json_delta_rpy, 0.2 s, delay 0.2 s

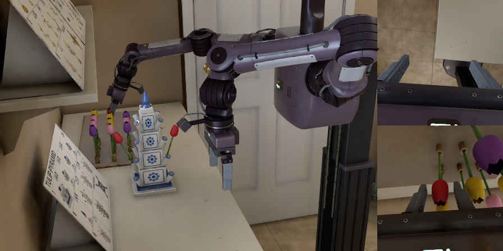R 682 -550 147, 43 -2 -90, 6 100 0, 47. L 445 334 298, 0 0 -100, 0 -100 0, 110. Base. Camera 703 1285 852, -18 -90 -40, -98 21 -5

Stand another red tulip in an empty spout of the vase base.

{"right": {"position": {"x": -0.4, "y": 0.0, "z": 0.2}, "grip": 0.25}, "left": {"position": {"x": -0.5, "y": 0.0, "z": 0.2}}}
